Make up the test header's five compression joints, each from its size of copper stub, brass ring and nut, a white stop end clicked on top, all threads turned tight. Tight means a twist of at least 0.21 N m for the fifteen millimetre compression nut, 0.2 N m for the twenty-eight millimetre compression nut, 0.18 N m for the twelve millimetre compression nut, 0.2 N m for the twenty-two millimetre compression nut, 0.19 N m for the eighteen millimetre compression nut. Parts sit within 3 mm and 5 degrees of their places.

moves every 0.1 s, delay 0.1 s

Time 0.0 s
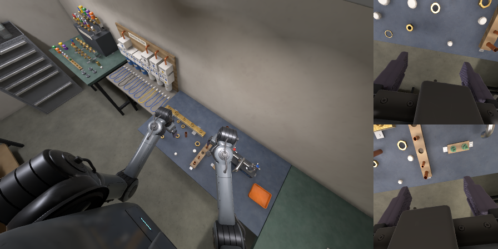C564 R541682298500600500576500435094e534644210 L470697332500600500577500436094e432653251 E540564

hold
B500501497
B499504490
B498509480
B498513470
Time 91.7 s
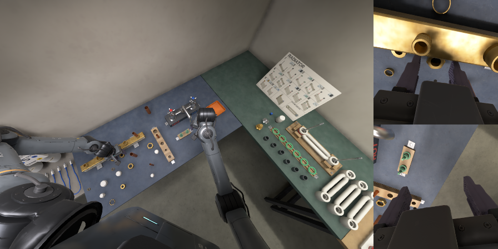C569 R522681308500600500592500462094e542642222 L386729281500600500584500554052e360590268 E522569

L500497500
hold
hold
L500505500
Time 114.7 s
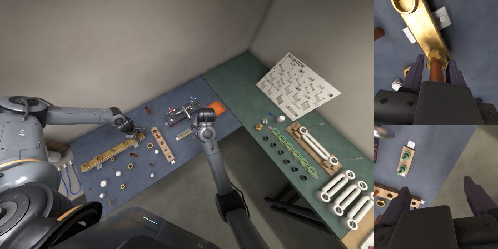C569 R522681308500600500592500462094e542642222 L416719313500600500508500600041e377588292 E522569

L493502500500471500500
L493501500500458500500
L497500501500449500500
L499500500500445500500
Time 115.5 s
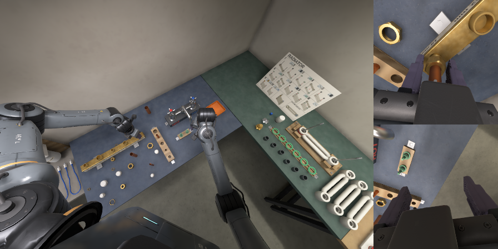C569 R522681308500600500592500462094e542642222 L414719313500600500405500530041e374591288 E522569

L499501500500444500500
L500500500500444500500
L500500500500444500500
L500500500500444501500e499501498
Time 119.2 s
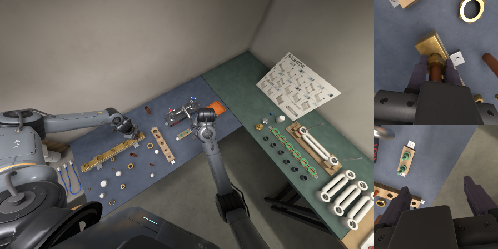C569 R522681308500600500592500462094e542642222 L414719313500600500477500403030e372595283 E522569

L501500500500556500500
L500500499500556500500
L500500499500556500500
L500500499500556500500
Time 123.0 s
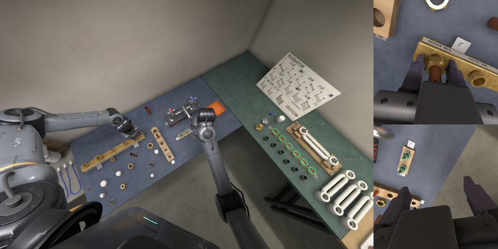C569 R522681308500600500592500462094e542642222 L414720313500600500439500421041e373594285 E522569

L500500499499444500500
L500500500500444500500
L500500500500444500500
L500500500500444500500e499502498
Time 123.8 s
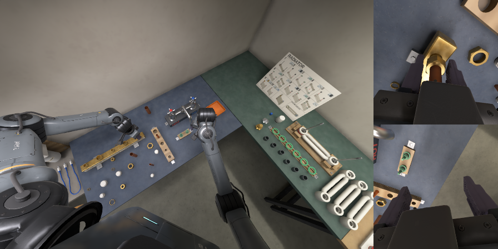C569 R522681308500600500592500462094e542642222 L414719313500600500586500450041e371597281 E522569

L500500500500446500500
L500500500500453500500e500501499
L500500499500464500460
L500500500500480500500
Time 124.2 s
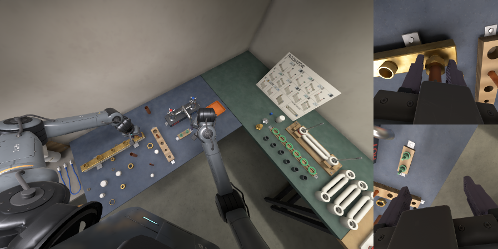C569 R522681308500600500592500462094e542642222 L414720313500600500597500526041e371598280 E522569

hold
hold
L500500501500500500500
hold
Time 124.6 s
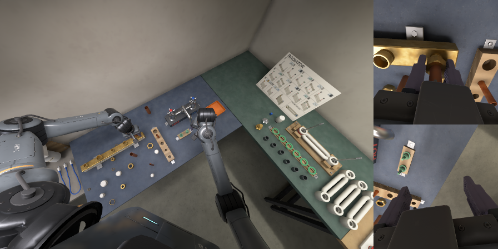C569 R522681308500600500592500462094e542642222 L414720313500600500591500542031e371599280 E522569

hold
hold
L500500500500517500500
L500500500500534500500
L500500500500546500500
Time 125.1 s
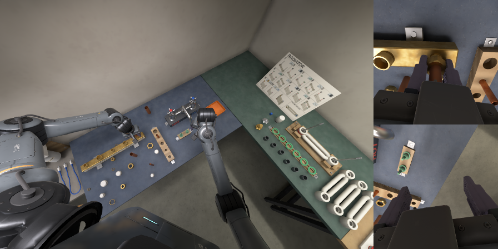C569 R522681308500600500592500462094e542642222 L414720313500600500594500533030e371599280 E522569

L500500501500553500500
L500500501500555500500
L500500501500555500500
L500500500500556500500e502494506
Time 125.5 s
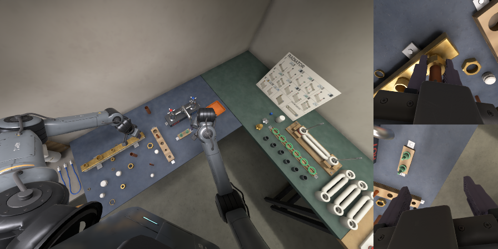C569 R522681308500600500592500462094e542642222 L414720313500600500591500459030e371597281 E522569

L500500500500556500500
L500500500500556500500
L501500500500556500500
L501500500500557500500
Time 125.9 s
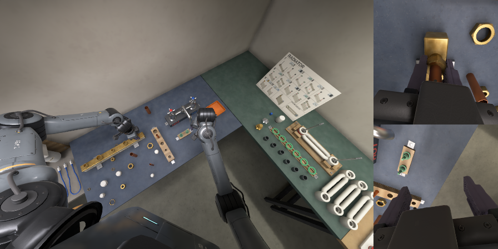C569 R522681308500600500592500462094e542642222 L414720313500600500530500405030e372595283 E522569

L501500500500556500500
L501500500500556500500
L501500499500556500500e503494506
L501500499500556500500
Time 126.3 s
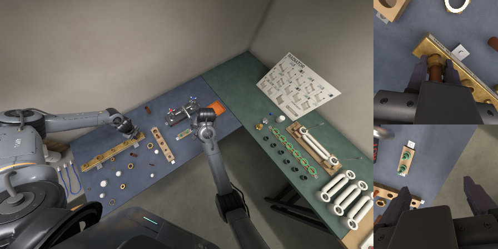C569 R522681308500600500592500462094e542642222 L414720313500600500448500415030e373594284 E522569

L500500499499556500500
L500500499499556500500
L500500499500556500500
L500500499500556500500
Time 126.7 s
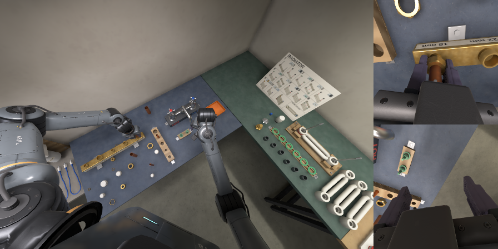C569 R520682307500600500593500462094e541643220 L413721311500600500401500483030e373593285 E522569

L500500499500556500500
L500500499500556500500e504494507
L500500499500556500500
L499500499500556500500
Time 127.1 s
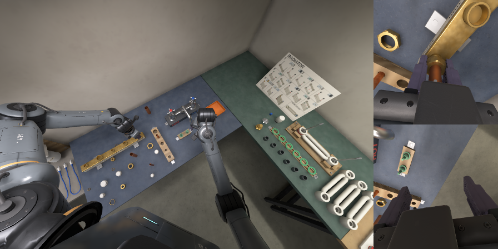C569 R520682307500600500593500462094e541643220 L413721311500600500422500563030e374591287 E522569

L499500499500555500500
L499500499500547500500
L499500500500536500500
L499500500500520500500
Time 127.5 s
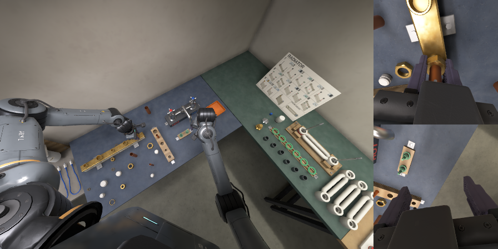C569 R522681308500600500592500462094e542642222 L414720313500600500491500600030e376589290 E522569

hold
hold
L499500500500500500511
hold
hold
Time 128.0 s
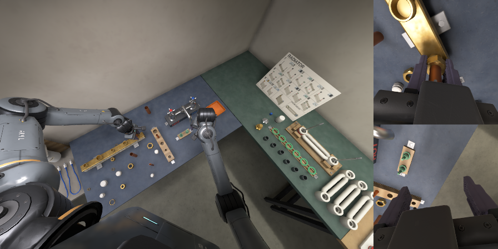C569 R522681308500600500592500462094e542642222 L414720313500600500509500600030e377589291 E522569

hold
hold
hold
L501499500500497500500
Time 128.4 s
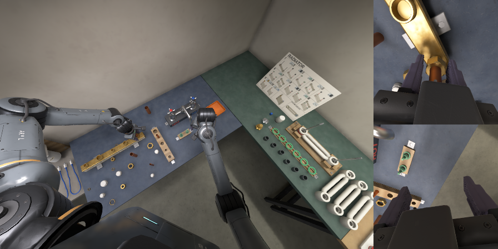C569 R522681308500600500592500462094e542642222 L414720313500600500509500600041e377589291 E522569

L501499500500483500500
L500500500500467500500
L499501500500455500500e499502498
L500500500500448500500
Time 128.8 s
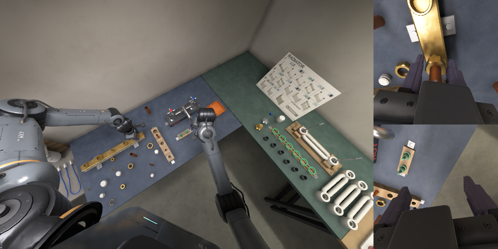C569 R522681308500600500592500462094e542642222 L414720313500600500474500597041e376589290 E522569

L501500500500444500500
L500500499500443500500
L500500500500443500500
L500500500500444500500
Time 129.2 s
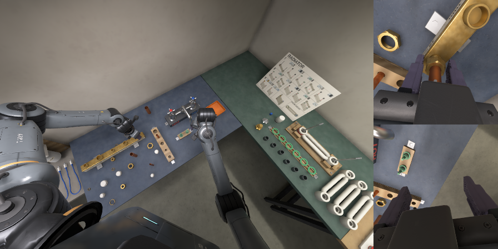C569 R520682306500600500593500462094e541643220 L412721311500600500410500545041e374592286 E522569

L500500500500443500500
L500500500500443500500e499502498
L500500500500444500500
L501500501500444500500
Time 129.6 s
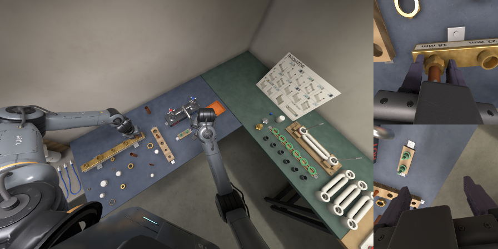C569 R520682306500600500593500462094e541643220 L413721311500600500408500461041e373593284 E522569

L500500500500443500500
L500500500500445500500
L500500500500453500500
L500500500500464500460
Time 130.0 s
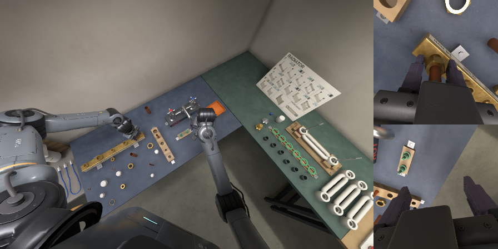C569 R520682307500600500593500462094e541643220 L413721311500600500467500406041e372595282 E522569

L500500500500480500500
hold
L500500500500499500500
hold
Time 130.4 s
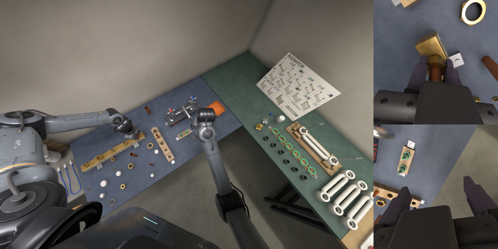C569 R520682307500600500593500462094e541643220 L413721311500600500492500400031e371596281 E522569

hold
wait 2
L500500500500517500500
L500500500500535500500e502496505
L500500500500546500500
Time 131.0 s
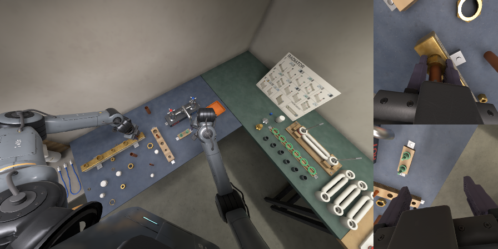C569 R520682307500600500593500462094e541643220 L413721311500600500474500403030e371596281 E522569

L500500500500552500500
L500500500500555500500
L500500500500555500500
L500500500500556500500
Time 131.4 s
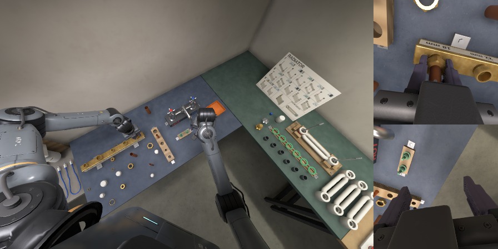C569 R522681308500600500592500462094e542642222 L414720313500600500413500450030e373593285 E522569

L500500500500556500500e504494507
L500500500500556500500
L500500500500556500500
L500500500500556500500
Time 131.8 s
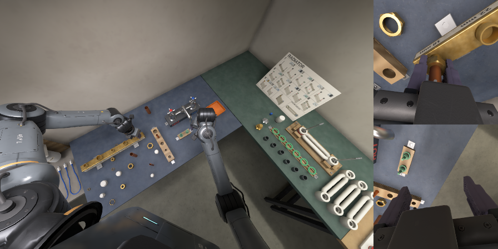C569 R522681308500600500592500462094e542642222 L414720313500600500405500532030e375592288 E522569

L500500500500556500500
L500500500500556500500
L500500500500554500500
L500500500500543500500e504495506
